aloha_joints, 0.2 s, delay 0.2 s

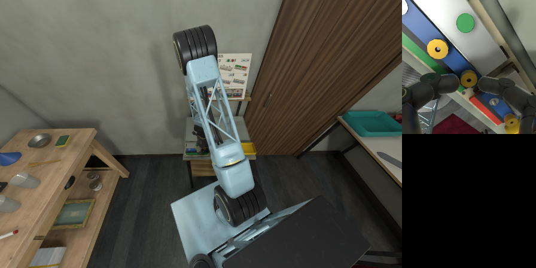R joints 0 42 -10 134 47 2 12, 511 -101 46, 5 -10 -99, 40 -91 11, 24, tips 0 -25 158, 30 117 164, 0 23 160, -30 120 161. Torso joints 610. Camera 9 172 936, 57 -27 -78, -43 -90 0
[0.000, 0.730, -0.181, 2.337, 0.828, 0.035, 0.202, 0.16, 0.000, -0.025, 0.158, 0.030, 0.117, 0.164, 0.000, 0.023, 0.160, -0.030, 0.120, 0.161, 0.610]

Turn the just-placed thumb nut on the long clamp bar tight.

[0.206, 0.717, -0.003, 2.361, 0.434, -0.050, -0.169, 0.16, 0.000, -0.026, 0.158, 0.030, 0.124, 0.158, 0.000, 0.023, 0.160, -0.030, 0.126, 0.157, 0.610]
